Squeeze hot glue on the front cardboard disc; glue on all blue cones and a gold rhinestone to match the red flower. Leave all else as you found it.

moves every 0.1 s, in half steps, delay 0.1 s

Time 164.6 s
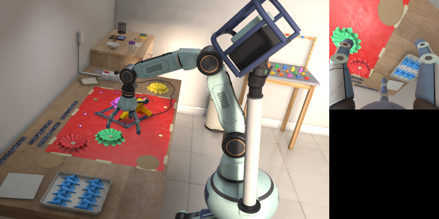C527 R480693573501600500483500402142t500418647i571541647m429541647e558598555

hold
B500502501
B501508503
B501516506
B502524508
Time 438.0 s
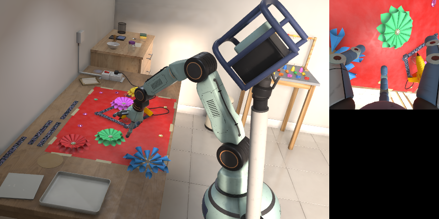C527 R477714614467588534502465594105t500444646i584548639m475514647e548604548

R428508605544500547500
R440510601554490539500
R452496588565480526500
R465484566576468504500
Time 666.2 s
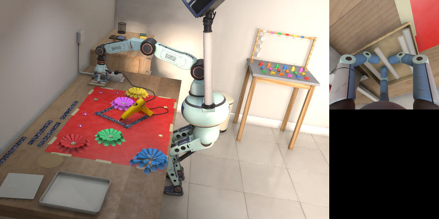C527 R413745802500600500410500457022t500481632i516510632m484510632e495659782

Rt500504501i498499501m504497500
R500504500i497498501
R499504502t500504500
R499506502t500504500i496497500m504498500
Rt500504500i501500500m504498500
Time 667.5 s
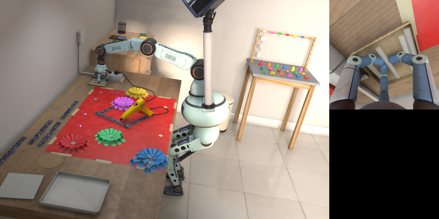C527 R413745803500600501410500457007t500492633i517510633m493504634e495659782

R500492500t500502497i494497497m505497496
R500488500t500502496i494497496m505497495
R500488500t500504497i493496496m506497495
R500490500m506497496
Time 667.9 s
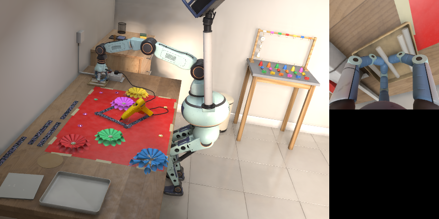C527 R413743803500600501410500457006t500492632i516509633m494503633e495658782

R500494500
hold
hold
hold
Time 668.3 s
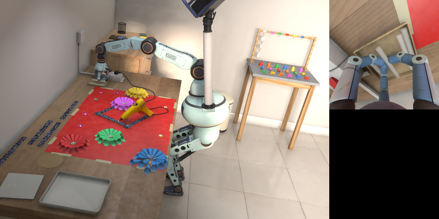C527 R413742803500600501410500457006t500492632i516509633m494503633e495657782

R500494500
R500488500
R500476500
R502464501
R508450497
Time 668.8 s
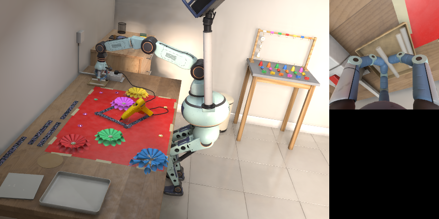C527 R413738803500600501410500457006t500492632i516509633m494503633e496655782

R517448490
R541456473
R568472458
R585482450501496496500
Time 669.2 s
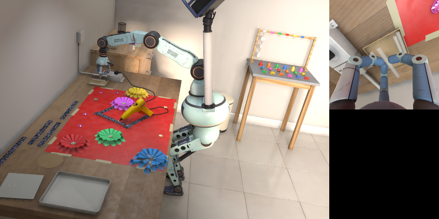C527 R420728799499600501410500457006t500492632i516509633m494503633e503636779

R589488445503492493500
R589492443504490491500
R589494445504488489500
R589494445504486489500
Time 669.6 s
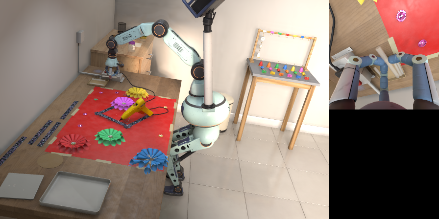C527 R439725787503600504413505451006t500492632i516509633m494503633e514619772

R591492444505484487500
R589492443506484485500
R588494442504484484500
R587494444504484484500
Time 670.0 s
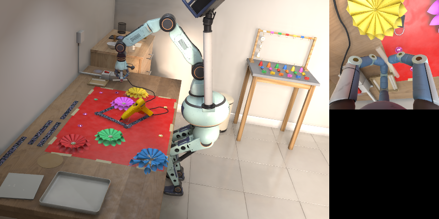C527 R459724774511599509420514442006t500492632i516509633m494503633e524609765

R589492443505484483500
R589492443505484483500
R589492443505482483500
R586490442502482484500
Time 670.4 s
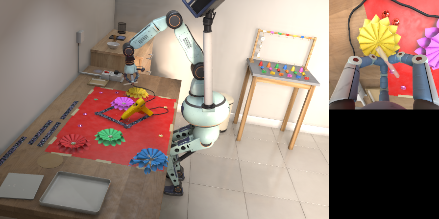C527 R479722762521597514430525433006t500492632i516509633m494503633e532603760

R579488437502484484500
R572482432503484482500
R563474428502486484500
R551470426502486484500
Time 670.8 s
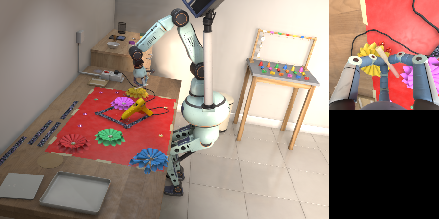C527 R496718748530593520443534425006t500492632i516509633m494503633e538599755

R541466424500488485500
R531462422500488485500
R525458422501490486500
R521460425501490487500
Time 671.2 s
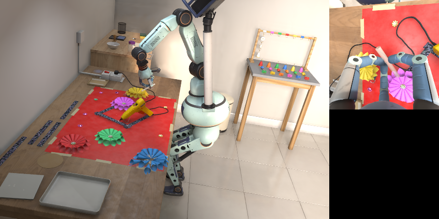C527 R505710732537590525454541421006t500492632i516509633m494503633e540599750

R521460425498490488500
R523464427498492488500
R526470431499494491500
R527482438500496494500
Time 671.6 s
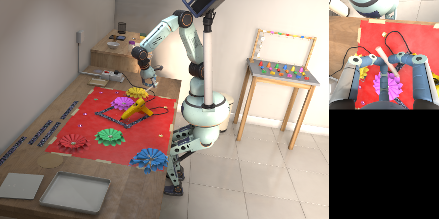C527 R510702716542586528463544418006t500492632i516509633m494503633e540600744

R528490446500498496500
R527496455
R520498465
R513500477
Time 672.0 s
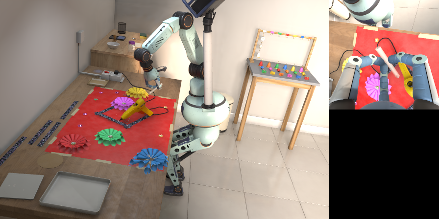C527 R516699704543585529466545418006t500492632i516509633m494503633e541601740

R507500488
hold
hold
hold
